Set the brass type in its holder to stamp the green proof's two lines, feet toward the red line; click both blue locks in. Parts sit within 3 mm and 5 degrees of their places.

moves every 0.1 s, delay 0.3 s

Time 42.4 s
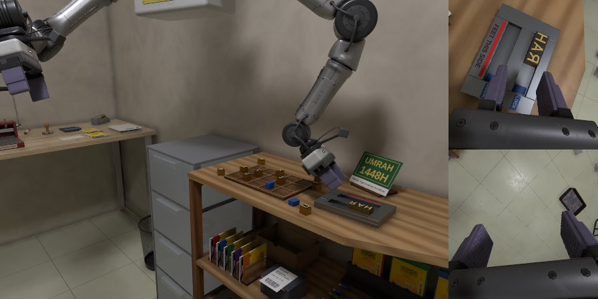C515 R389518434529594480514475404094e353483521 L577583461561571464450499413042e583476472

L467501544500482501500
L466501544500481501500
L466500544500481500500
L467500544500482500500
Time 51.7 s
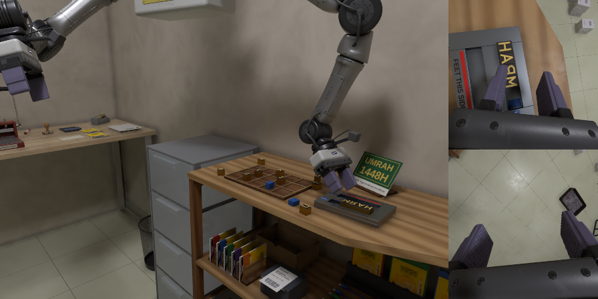C515 R389518434529594480514476404094e353483521 L578583450528572437408500460042e585471469

L487500499500519500500
L487500499500519500500
L487500500500519500500
L487500500500519500500
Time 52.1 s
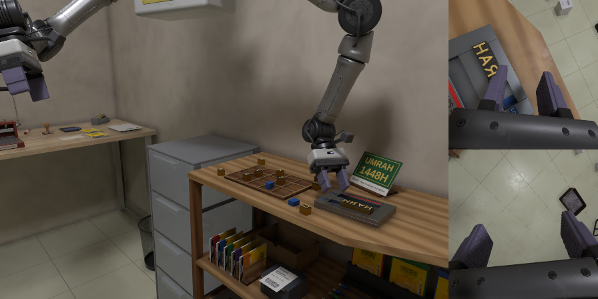C515 R389518434529594480514476404094e353483521 L572583450508572431401500488042e585471468

L487500500500519500500
L487500500500519500500
L487500499499519500500
L488500500500519500500
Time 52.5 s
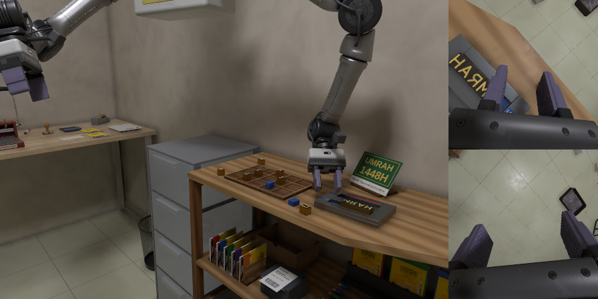C515 R389518434529594480514476404094e353483521 L567583449488572431401500517042e585470467

L488500501500519500500
L487500500500519501500
L487500501500519501500
L488500501500519500500
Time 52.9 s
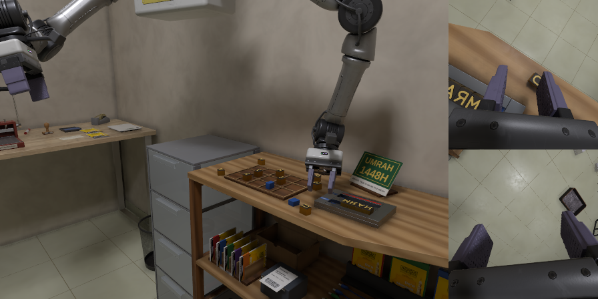C515 R389518434529594480514476404094e353483521 L561583449469571437410500544042e585470465

L489502501500519500500
L490506501500518500500
L493511501500516500500
L495513501500512500500
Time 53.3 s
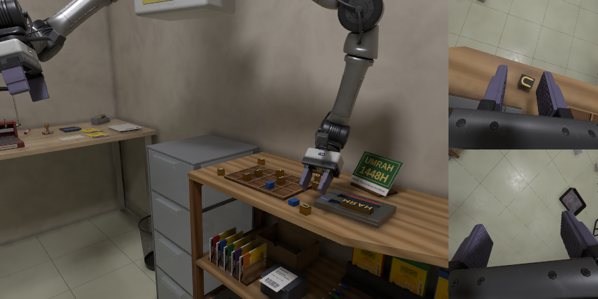C515 R389518434529594480514476404094e353483521 L556583450452571449427500568042e584469462

L497509501500507500500
L499503501
hold
hold
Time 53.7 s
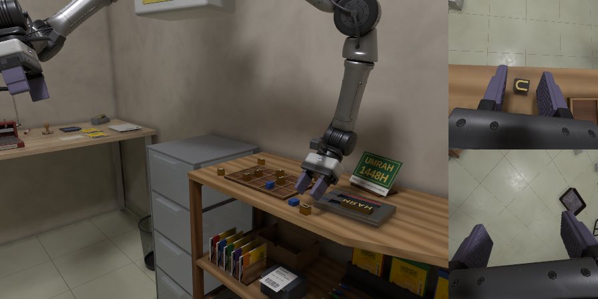C515 R389518434529594480514476404094e353483521 L552587450441571461445500583042e581473461

L499509500500498500500
L498517500
L497517500
L499512500500499500500
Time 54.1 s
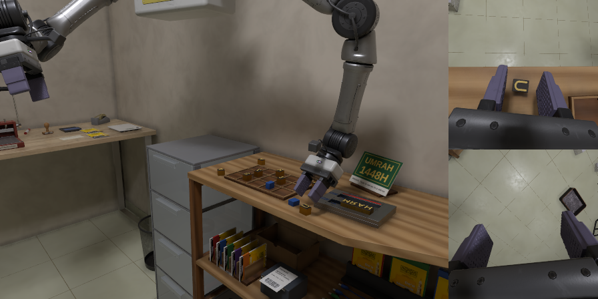C515 R389518434529594480514476404094e353483521 L552588450441571462446500584042e580474461

L501506500
hold
hold
hold
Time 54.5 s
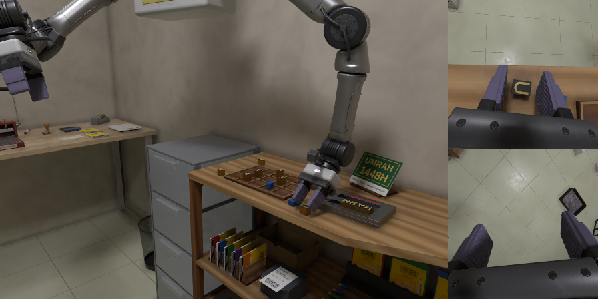C515 R389518434529594480514476404094e353483521 L551595450441571461445500583042e576480463

L500500500500500500460
L500500500500500500460
L500500500500500500460
L500500500500500500461
hold
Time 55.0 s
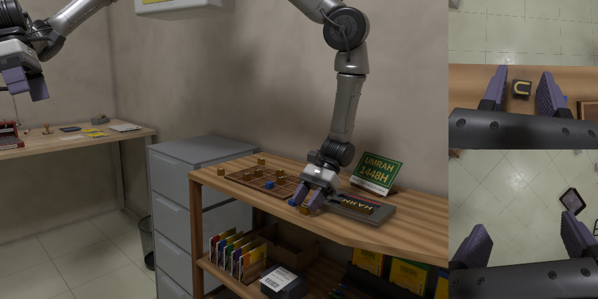C515 R389518434529594480514476404094e353483521 L552595450441571461445500583042e576480463

hold
hold
hold
hold
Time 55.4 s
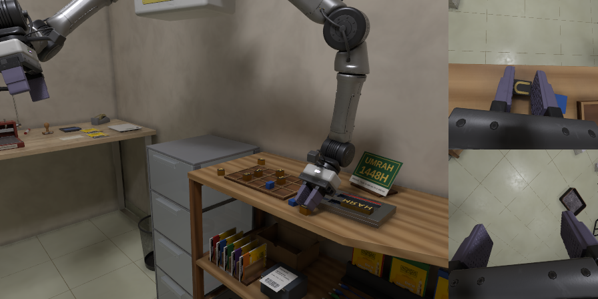C515 R389518434529594480514476404094e353483521 L552595450441571461445500583025e576480463

hold
L500493500
L500484500500499500500
L503474499500495500500e514475490
L505469500500490500500
L507475500500485500500
L508487500500482501500
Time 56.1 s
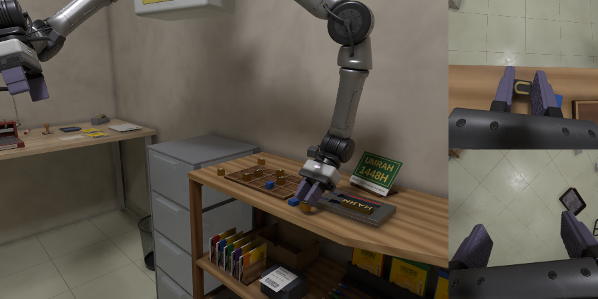C515 R389518434529594480514476404094e353483521 L552590450442571460443500582025e578477462

L508495501500481501500
L510499501500481500500
L511500501500481500500
L512500501499481500500
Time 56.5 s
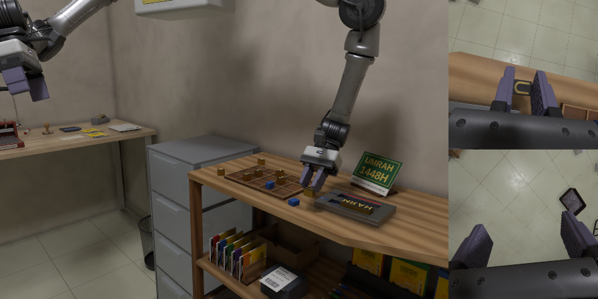C515 R389518434529594480514476404094e353483521 L555582450453571448426500567025e584468461

L511500501499481500500
L511500502500482500500
L511500501500482500500
L512500501500481500500
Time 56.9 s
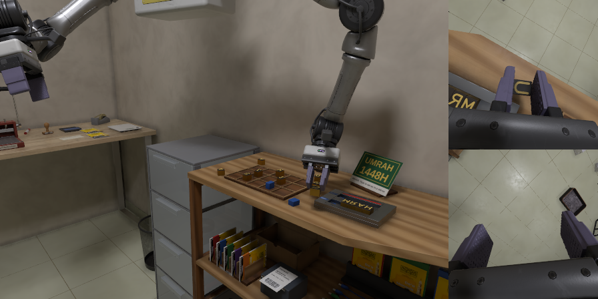C515 R389518434529594480514476404094e353483521 L560581451469571436410500543025e585469464

L511500502500481500500
L512500502500481500500
L512500502500481500500
L511500502500481500500
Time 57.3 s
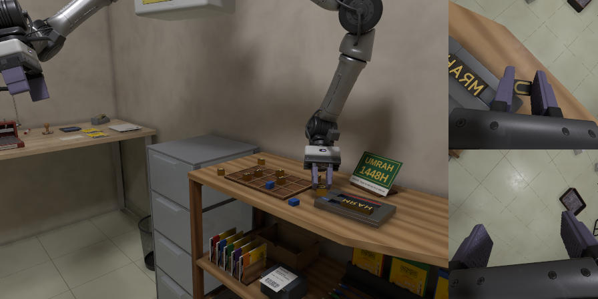C515 R389518434529594480514476404094e353483521 L564582451488571430401500516025e585470467

L511500503500481500500
L512500503500481500500
L512499502500481500500
L511499502500481500500
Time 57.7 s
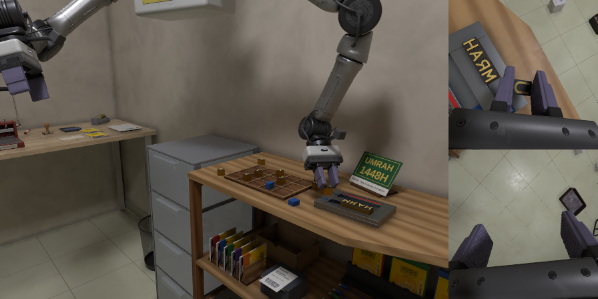C515 R389518434529594480514476404094e353483521 L569582452508571430401500488025e586471469

L511500503500481500500e499502499
L511501504500482500500
L510502503500482500500
L509504503500482500500
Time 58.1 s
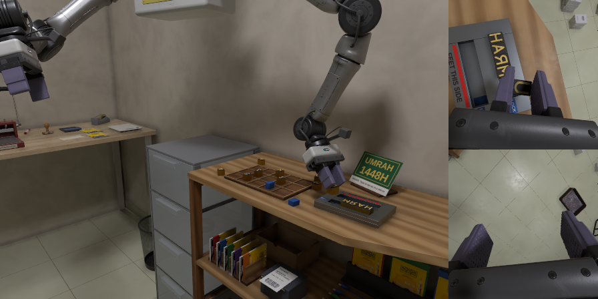C515 R389518434529594480514476404094e353483521 L575582453528571435408499460025e586471471

L506507502500484500500
L504509502500488500500
L503506501500493500500
hold
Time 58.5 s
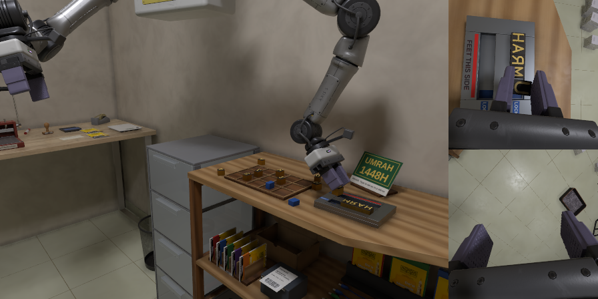C515 R389518434529594480514476404094e353483521 L579583455544571445422499437025e585473471

hold
hold
hold
hold
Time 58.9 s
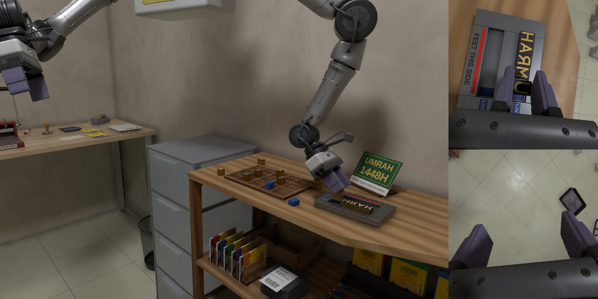C515 R389518434529594480514476404094e353483521 L580585455549571449428499430025e584475472

L500507500
L500513500
L499514501
L500511500
L502508499
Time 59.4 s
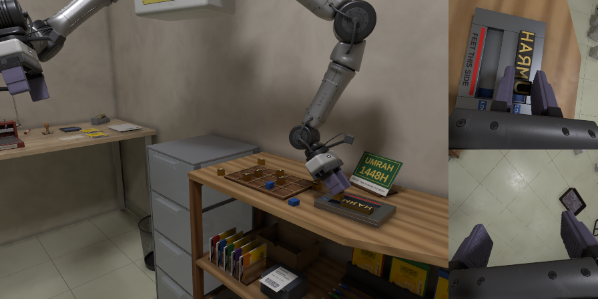C515 R389518434529594480514476404094e353483521 L580587455549571449428499430025e583476473

L502505498
L501502499
hold
hold
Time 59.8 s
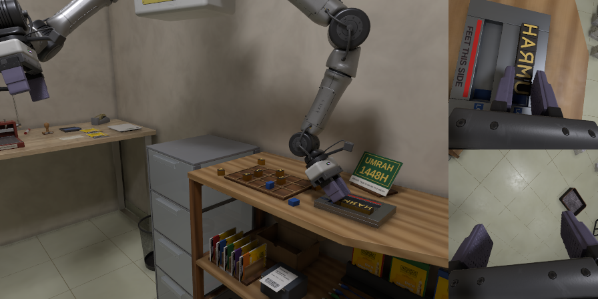C515 R389518434529594480514476404094e353483521 L580592455549571449428499430025e581480474

L500501499500500500517
hold
hold
hold
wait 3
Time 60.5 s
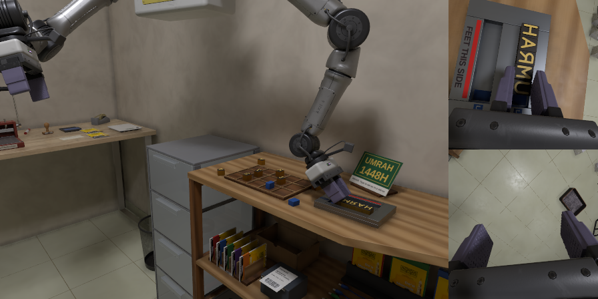C515 R389518434529594480514476404094e353483521 L580592455549571449428500430026e581480475

hold
L500492501
L500484502500501500500
L500480508500503500500
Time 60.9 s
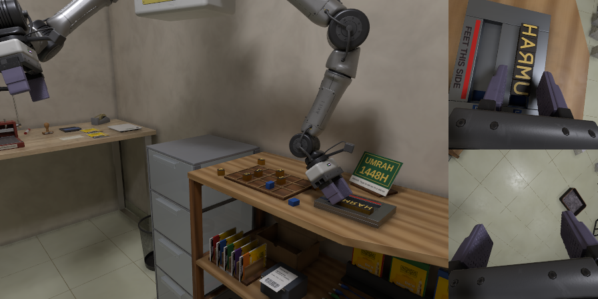C515 R389518434529594480514476404094e353483521 L580592454549571449428499430042e580481475

L498482518500505500500
L497488531500506499500
L496494540500507499500
L494499549499508500500
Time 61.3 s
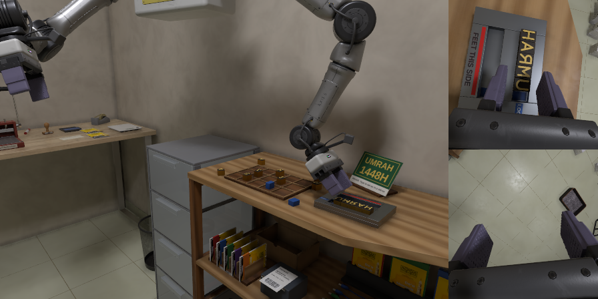C515 R389518434529594480514475404094e353483521 L580585457547571448426499433042e584476473

L494501552499509500500
L495503550500509500500
L496505542500508499500
L496509531499507499500
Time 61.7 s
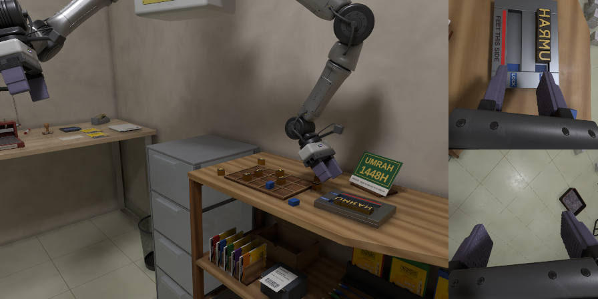C515 R389518434529594480514476404094e353483521 L578583475541571443419499441042e586475479

L497512522499505500500
L498509511
L500503503500501500500
hold
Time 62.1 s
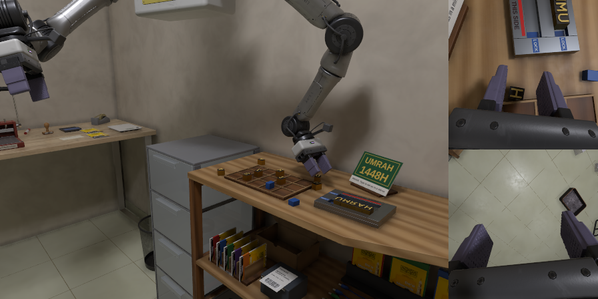C515 R389518434529594481514476404094e353483521 L576586492535570438413500451042e584480490

hold
hold
hold
L499509499500501500500
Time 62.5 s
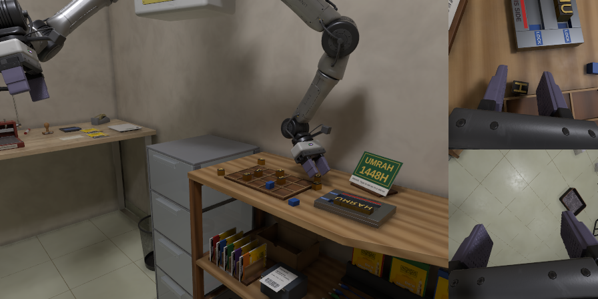C515 R389518434529594480514476404094e353483521 L576588494534570437412500452042e582482493

L499518499
L498518500501501500500
L499512500
L500506500
hold
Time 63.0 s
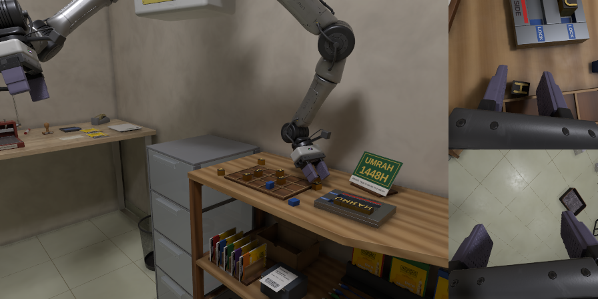C515 R389518434529594480514476404094e353483521 L576592493533570437412500453042e580485494

hold
hold
L500500500500500500460
L500500500500500500460
L500500500500500500460
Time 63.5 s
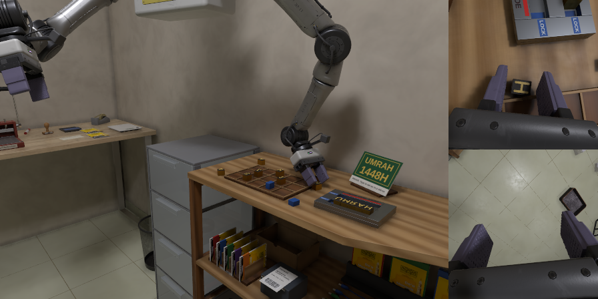C515 R389518434529594480514476404094e353483521 L576595493533570437411500454042e578487495

L500500500500500500461
hold
hold
hold
hold
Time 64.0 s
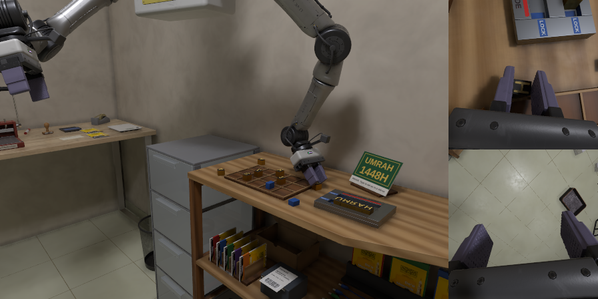C515 R389518434529594480514476404094e353483521 L576595493533570437411500454026e578487495

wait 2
L500492500
L501484499e509490490
L507475492499498500500
L511470483499496500500
L517476474500494500500
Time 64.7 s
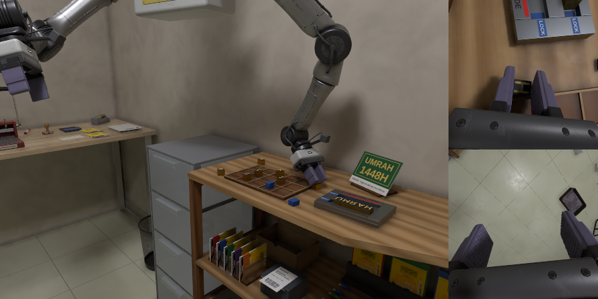C515 R389518434529594480514476404094e353483521 L575594493533570437411500454025e579486495

L522487466500493500500
L525495459500493500500
L528499454500493500500
L530500453500493500500
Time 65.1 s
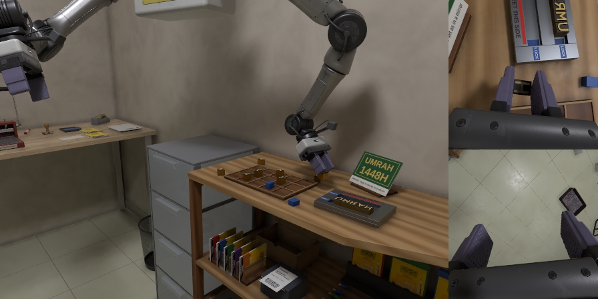C515 R389518434529594480514475404094e353483521 L580583487537570439414500449025e586477486

L529500454500493500500
L526501459500493500500
L522503465500493500500
L517507474500494500500
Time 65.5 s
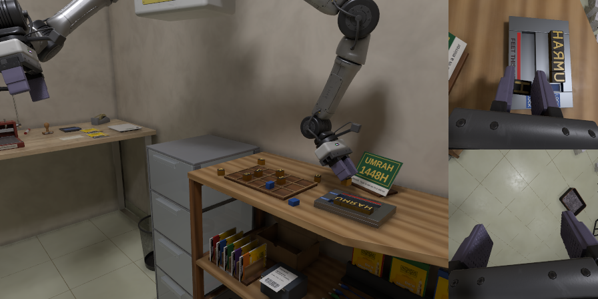C515 R389518434529594480514475404094e353483521 L592582468543570443420500440025e588471476

L512509482500495500500
L506506491
hold
hold
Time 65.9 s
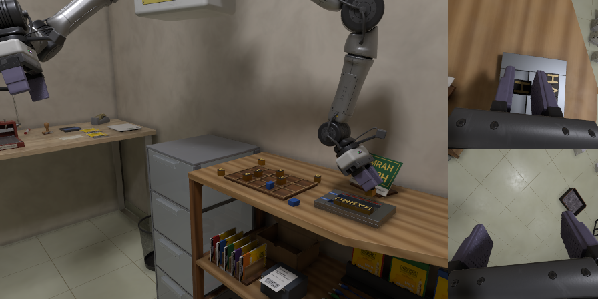C515 R389518434529594480514475404094e353483521 L602583452548570447426500432025e587470471

hold
L500507500
L501514500
L500515500
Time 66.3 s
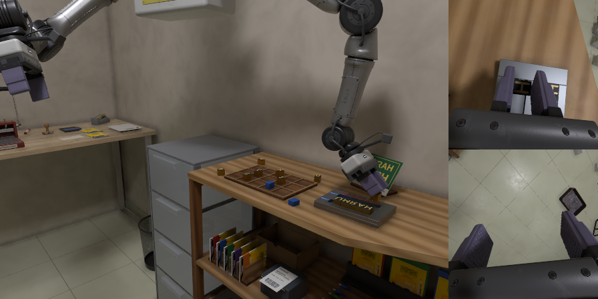C515 R389518434529594480514476404094e353483521 L603585450549570449428500431025e586471471

L500511500
L501508499
L502505498
hold
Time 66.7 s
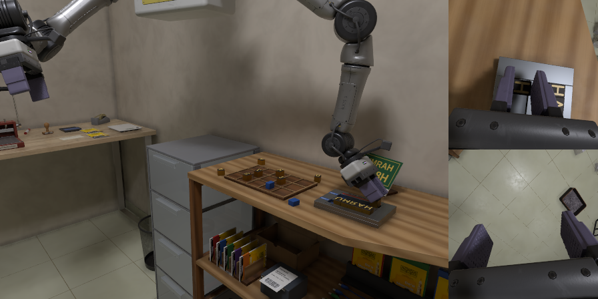C515 R389518434529594480514476404094e353483521 L603590450549570448428500431025e584475473

L501501499
hold
hold
L500501500500500500517
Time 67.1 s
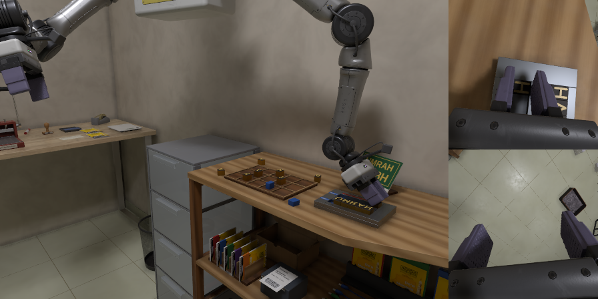C515 R389518434529594480514476404094e353483521 L604592449549570448428500431025e583478474

hold
hold
hold
hold
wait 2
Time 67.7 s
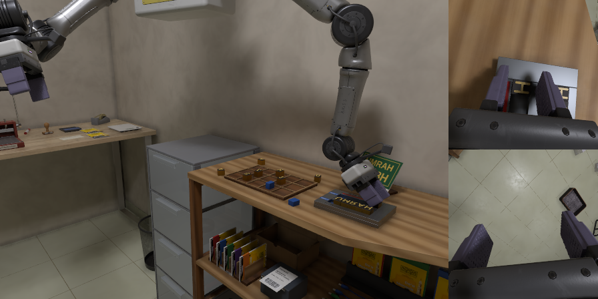C515 R389518434529594480514476404094e353483521 L604592449549570449428500431042e583478474

hold
L500492500
L500484501
L499480507500498500500
L495483515500496500500
L491489525500495500500
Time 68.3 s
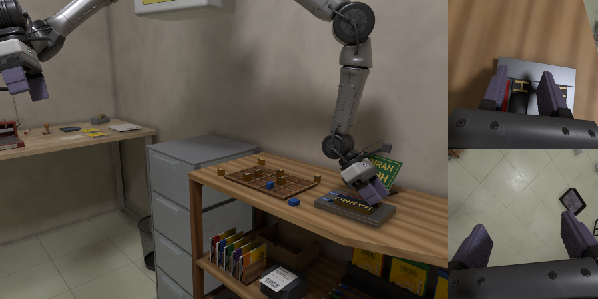C515 R389518434529594480514476404094e353483521 L604590450549570449428500431042e583477474

L489494533500495500500
L487498541500494500500e501503510
L485500545500494500500
L484501546500494500500
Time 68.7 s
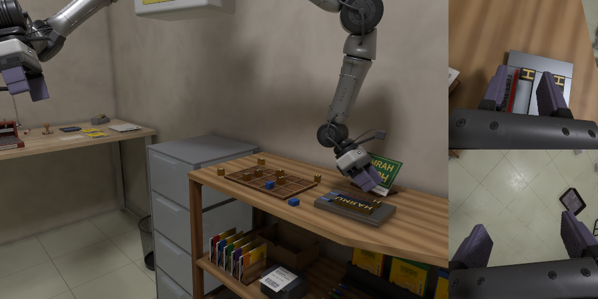C515 R389518434529594480514475404094e353483521 L601583457552570452432500427042e587470472

L485501547500494500500
L484501546500494500500
L484500546500494500500
L484500546500494500500
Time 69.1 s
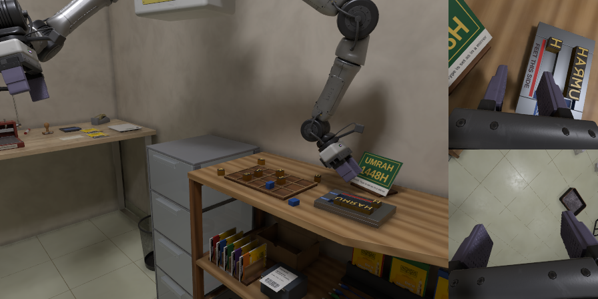C515 R389518434529594480514476404094e353483521 L595583477556570456439500421042e588472478

L485501545500494500500
L486503540500494500500
L488506534500494499500
L491510526500495499500
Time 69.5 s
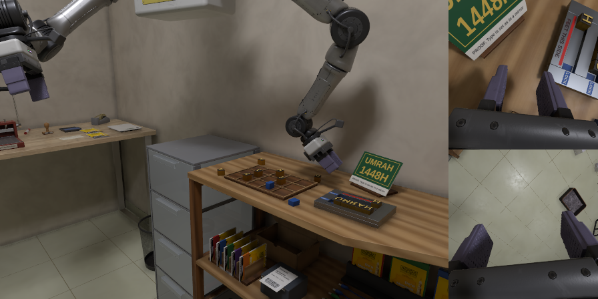C515 R389518434529594480514476404094e353483521 L588583497560570462446500416042e587476488

L494513519500497500500
L497509509
L499503503500499500500
hold
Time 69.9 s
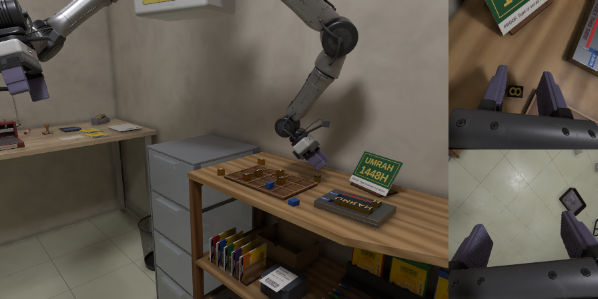C515 R389518434529594481514476404094e353483521 L583586511563570467453500412042e583482498

hold
L500509499500499500500
L499518498
L498518499500499500500
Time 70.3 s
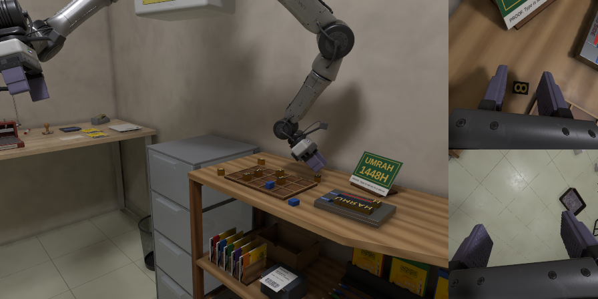C515 R389518434529594480514476404094e353483521 L583588512564570467454500411042e581484500

L500512500
hold
hold
L500500500
